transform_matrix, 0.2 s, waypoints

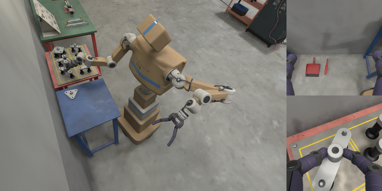R 522 -589 99, 56 -48 -67, -65 -76 0, 21, tips 0 -18 146, 0 20 146. L 368 455 368, 78 -7 -63, -15 -99 -7, 126, tips 0 75 146, 0 -74 147. Base. Camera 720 541 1171, -45 -35 -82, -74 66 12
right matrix: 0.511 -0.652 0.561 0.522 -0.437 -0.758 -0.483 -0.589 0.740 0.002 -0.672 0.099; gripper: 0.021; thumb: 0.000 -0.018 0.146; index: 0.000 0.020 0.146
left matrix: 0.611 -0.154 0.776 0.368 -0.154 -0.985 -0.075 0.455 0.776 -0.074 -0.626 0.368; gripper: 0.126; thumb: 0.000 0.075 0.146; index: 0.000 -0.074 0.147
base: 0.000 0.000 0.000

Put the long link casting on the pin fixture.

right matrix: 0.515 -0.648 0.562 0.523 -0.435 -0.762 -0.480 -0.587 0.739 0.003 -0.674 0.106; gripper: 0.030; thumb: 0.000 -0.025 0.146; index: 0.000 0.027 0.146
left matrix: 0.611 -0.154 0.777 0.368 -0.155 -0.985 -0.074 0.454 0.777 -0.075 -0.626 0.369
